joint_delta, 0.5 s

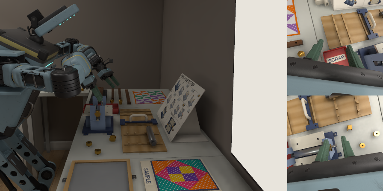R joints 116 43 -81 137 -113 99 92, 432 -156 198, 49 -3 -87, -3 -100 1, 32. L joints 142 68 -124 131 55 -43 -127, 512 242 169, 63 -31 -71, -44 -90 0, 61. Torso joints 408. Base. Camera 491 -1409 554, 12 96 -26, 99 -12 2

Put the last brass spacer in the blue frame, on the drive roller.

R396630410494273368446500 L501500500500501499500500 B500500500
